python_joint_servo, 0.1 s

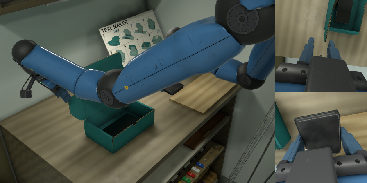R joints 2 12 96 0 -100 -1, 531 -230 117, 13 -1 -99, -2 -100 1, 87. L joints 9 44 58 28 -103 -96, 673 207 217, 2 -45 -89, -100 3 -4, 35. Torso joints 744. Base. Camera -90 706 774, 55 -65 -53, -77 -64 -1
right.servo_j([0.030, 0.201, 1.670, -0.004, -1.744, -0.011])
right.gripper.move(0.087)
left.servo_j([0.156, 0.761, 1.006, 0.482, -1.796, -1.668])
left.gripper.move(0.035)
torso.move(0.744)
base.move(0.000, 0.000, 0.000)

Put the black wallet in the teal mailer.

right.servo_j([-0.086, 0.233, 1.632, -0.013, -1.737, 0.101])
right.gripper.move(0.078)
left.servo_j([0.157, 0.761, 1.004, 0.483, -1.795, -1.668])
